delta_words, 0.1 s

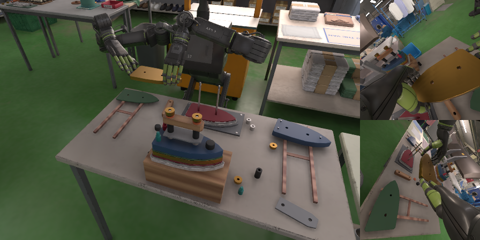R -268 503 952, -10 97 -21, 77 -6 -64, 16, tips 55 104 75, 27 129 107, 6 140 116, -17 142 101, -40 126 81. L -39 472 840, -8 100 1, 31 2 95, 65, tips 15 -6 124, 21 -89 126, 3 -84 125, -13 -82 122, -28 -83 109. Base. Camera 667, 0 64 77, 100 0 0

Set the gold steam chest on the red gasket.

R right 29 up 15 near 2 ccw 1 open 3t500500500i502505496m500503498r504502497l500500500 L right 27 up 14 ccw 1 close 15t504487500i501512500m500501500r500499500l500500500 B500500500
